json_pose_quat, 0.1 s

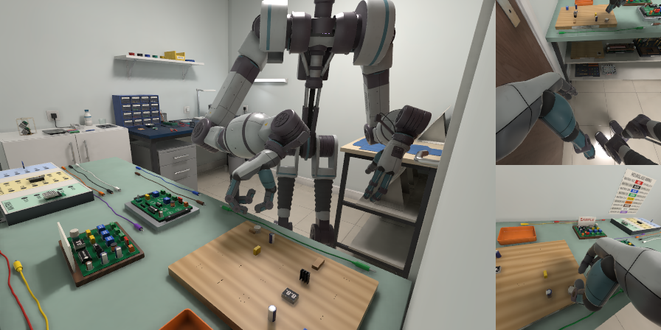R 570 -219 66, 34 7 -94, 24 -97 2, 6, tips 24 40 133, 26 77 135, 8 54 93. L 256 187 50, -40 -26 -88, -91 25 34, 119, tips 21 14 152, 30 -130 154, 6 -130 154. Base. Camera 1132 -182 376, -95 -8 -31, -9 100 2
{"right": {"position": [0.570, -0.219, 0.066], "rotation": [0.014, -0.977, -0.121, -0.177], "gripper": 0.006, "thumb": [0.024, 0.040, 0.133], "index": [0.026, 0.077, 0.135], "middle": [0.008, 0.054, 0.093]}, "left": {"position": [0.256, 0.187, 0.050], "rotation": [0.245, 0.613, -0.751, -0.027], "gripper": 0.119, "thumb": [0.021, 0.014, 0.152], "index": [0.030, -0.130, 0.154], "middle": [0.006, -0.130, 0.154]}, "base": [0.000, 0.000, 0.000]}

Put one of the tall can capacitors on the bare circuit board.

{"right": {"position": [0.590, -0.181, 0.063], "rotation": [0.001, -0.981, -0.082, -0.175], "gripper": 0.005, "index": [0.026, 0.076, 0.135], "middle": [0.008, 0.055, 0.093]}, "left": {"rotation": [0.246, 0.613, -0.750, -0.026], "thumb": [0.021, 0.013, 0.152]}}
